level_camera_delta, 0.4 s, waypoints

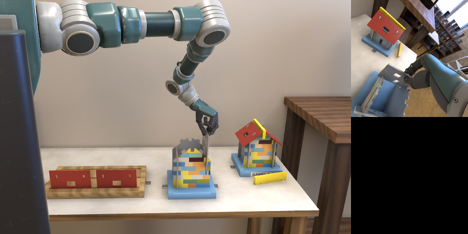R 122 439 1120, 3 100 -4, 100 -3 0, 0, tips 17 39 124, 26 51 126, 7 52 125, -10 41 57, -21 40 52. Base. Camera 673, 0 32 95, 100 -1 0

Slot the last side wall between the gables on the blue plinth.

R499544500501500499500t502528487i494487494m497487493r500500500l500500501 B500500500
